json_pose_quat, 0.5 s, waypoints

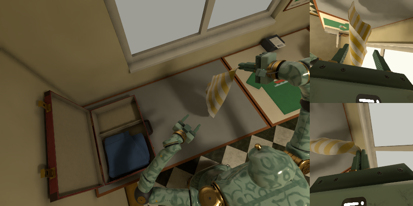R 597 -88 550, 75 22 -62, 64 1 77, 3. L 503 152 294, 44 -80 -41, 89 44 9, 70. Base. Camera 324 379 1110, 41 -8 -91, -34 -94 -7
{"right": {"position": [0.597, -0.088, 0.550], "rotation": [0.228, 0.599, 0.672, 0.371], "gripper": 0.003}, "left": {"position": [0.503, 0.152, 0.294], "rotation": [0.481, 0.463, 0.700, -0.253], "gripper": 0.070}, "base": [0.000, 0.000, 0.000]}

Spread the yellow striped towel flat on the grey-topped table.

{"right": {"position": [0.578, -0.102, 0.574], "rotation": [0.240, 0.602, 0.667, 0.369], "gripper": 0.000}, "left": {"position": [0.497, 0.135, 0.314], "rotation": [0.519, 0.407, 0.689, -0.301]}}
